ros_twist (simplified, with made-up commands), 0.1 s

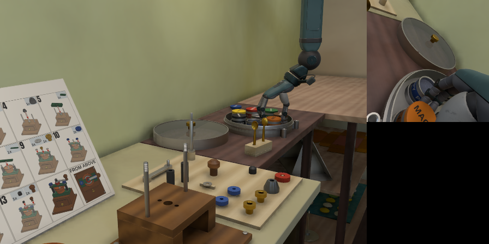R 475 187 918, 0 0 -100, 93 38 0, 45, tips 15 15 124, 25 75 125, 7 75 124. Base. Camera 160 1484 1250, 45 -86 -26, -89 -46 -1

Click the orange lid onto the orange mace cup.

twist: {linear: {x: 0.000, y: 0.000, z: 0.061}, angular: {x: 0.00, y: 0.00, z: 0.00}}
gripper: {position: 0.030}
thumb: {thumb_x: 0.000, thumb_y: 0.000, thumb_z: 0.000}
index: {index_x: 0.000, index_y: 0.000, index_z: 0.000}
middle: {middle_x: 0.000, middle_y: 0.000, middle_z: 0.000}
cmd_vel: {linear: {x: 0.000, y: 0.000}, angular: {z: 0.00}}
